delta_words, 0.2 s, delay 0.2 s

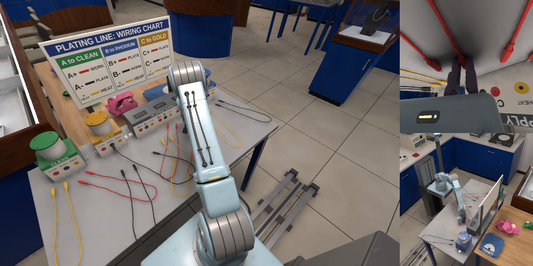R -69 699 734, -3 96 26, -99 0 -14, 11. Base. Camera 714, 0 73 69, 100 0 0

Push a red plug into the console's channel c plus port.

R left 7 up 25 away 6 ccw 7 close 11 B500500500
